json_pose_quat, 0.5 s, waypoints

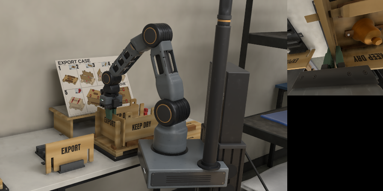R 293 -269 169, 0 -1 -100, -85 -52 1, 9. Base. Camera 405 1455 748, -15 -95 -26, -99 14 5
{"arm": {"position": [0.293, -0.269, 0.169], "rotation": [0.003, 0.872, -0.490, 0.000], "gripper": 0.009}, "base": [0.000, 0.000, 0.000]}

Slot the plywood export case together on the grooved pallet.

{"arm": {"position": [0.293, -0.269, 0.155], "rotation": [0.003, 0.871, -0.491, 0.000], "gripper": 0.000}, "base": [0.000, 0.000, 0.001]}
